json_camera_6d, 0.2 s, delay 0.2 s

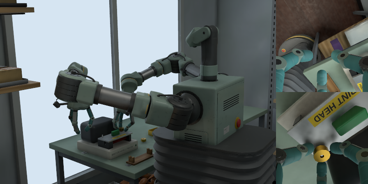R -84 180 1873, -17 94 28, -93 -25 26, 32, tips 0 -23 146, 20 12 146, -21 12 147. L -243 155 1562, 3 98 20, -74 -11 66, 36, tips 0 26 147, 22 -13 146, -22 -13 147. Base. Camera 658, -3 -98 -20
{"right": {"position": [-0.084, 0.180, 1.873], "rotation": [-0.313, 0.216, -0.925, -0.934, -0.245, 0.259], "gripper": 0.032, "thumb": [0.000, -0.023, 0.146], "index": [0.020, 0.012, 0.146], "middle": [-0.021, 0.012, 0.147]}, "left": {"position": [-0.243, 0.155, 1.562], "rotation": [-0.668, 0.172, -0.724, -0.744, -0.113, 0.659], "gripper": 0.036, "thumb": [0.000, 0.026, 0.147], "index": [0.022, -0.013, 0.146], "middle": [-0.022, -0.013, 0.147]}, "base": [0.000, 0.000, 0.000]}

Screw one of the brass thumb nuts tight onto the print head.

{"right": {"position": [-0.084, 0.181, 1.875], "rotation": [-0.311, 0.217, -0.925, -0.935, -0.245, 0.257], "gripper": 0.011, "thumb": [0.000, -0.019, 0.146], "index": [0.016, 0.010, 0.146], "middle": [-0.016, 0.009, 0.146]}, "left": {"position": [-0.243, 0.155, 1.562], "rotation": [-0.668, 0.172, -0.724, -0.744, -0.113, 0.659], "gripper": 0.035, "thumb": [0.000, 0.026, 0.147], "index": [0.022, -0.013, 0.146], "middle": [-0.023, -0.013, 0.147]}, "base": [0.000, 0.000, 0.000]}
